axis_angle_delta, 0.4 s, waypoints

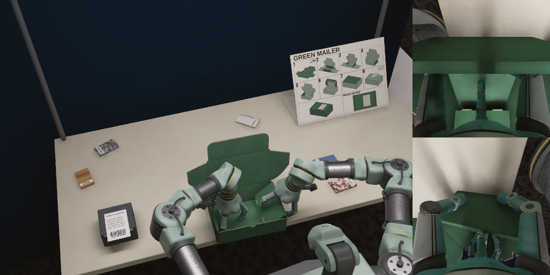R 526 -147 44, 28 18 -94, -77 63 -10, 74, tips 0 -40 147, 36 21 146, -46 27 146. L 543 34 17, -1 0 -100, 93 37 -1, 56, tips 0 36 146, 31 -18 146, -32 -18 146. Base. Camera -369 395 1409, 67 -22 -70, -35 -93 -4

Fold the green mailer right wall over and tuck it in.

right position: 1.2 -0.2 -0.8; rotation: -0.84 -0.52 -0.16 16.7; gripper: 6.5; thumb: 0.0 0.8 0.0; index: -0.6 -0.3 0.0; middle: 0.0 -0.1 0.0
left position: 0.0 0.0 -1.0; rotation: -0.04 -0.98 -0.21 0.4; gripper: 5.8; thumb: 0.0 0.1 0.1; index: -0.1 -0.2 0.2; middle: -0.1 -0.2 0.1
base: 0.0 0.0 0.0
